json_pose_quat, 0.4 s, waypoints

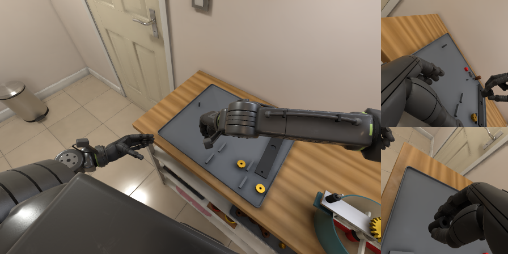R 411 103 137, 0 0 -100, 63 78 0, 10, tips 13 27 105, 20 49 106, 5 49 105, -8 35 48, -18 35 43. L 299 265 126, 29 -96 -3, -89 -28 36, 81, tips 13 10 103, 18 -89 104, 3 -90 105, -11 -90 102, -24 -88 86. Base. Camera 119 31 588, 54 24 -81, 41 -91 0
{"right": {"position": [0.411, 0.103, 0.137], "rotation": [0.001, -0.331, -0.944, 0.001], "gripper": 0.010, "thumb": [0.013, 0.027, 0.105], "index": [0.020, 0.049, 0.106], "middle": [0.005, 0.049, 0.105], "ring": [-0.008, 0.035, 0.048], "little": [-0.018, 0.035, 0.043]}, "left": {"position": [0.299, 0.265, 0.126], "rotation": [0.509, 0.646, -0.314, 0.475], "gripper": 0.081, "thumb": [0.013, 0.010, 0.103], "index": [0.018, -0.089, 0.104], "middle": [0.003, -0.090, 0.105], "ring": [-0.011, -0.090, 0.102], "little": [-0.024, -0.088, 0.086]}, "base": [0.000, 0.000, 0.000]}

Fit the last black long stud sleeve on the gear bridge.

{"right": {"position": [0.434, 0.033, 0.212], "rotation": [0.001, -0.450, -0.893, 0.000], "gripper": 0.000, "thumb": [0.014, 0.037, 0.102], "index": [0.019, 0.044, 0.104], "middle": [0.005, 0.044, 0.103]}}
